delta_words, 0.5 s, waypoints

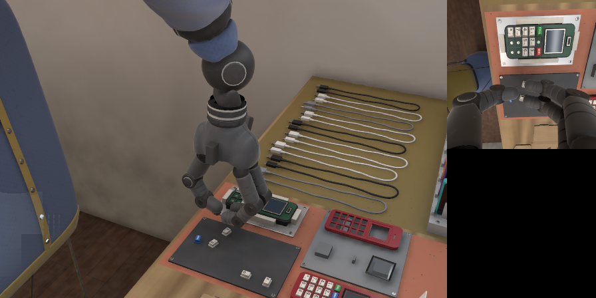R 6 536 675, -1 100 -4, 86 -1 -51, 8, tips 0 -16 159, 15 14 160, -15 14 160. Camera 573, 0 52 86, 100 -1 0

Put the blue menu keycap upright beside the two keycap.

R left 46 down 20 near 33 tipaway 1 ccw 6 tipright 4 close 1t500500500i500500500m500499500
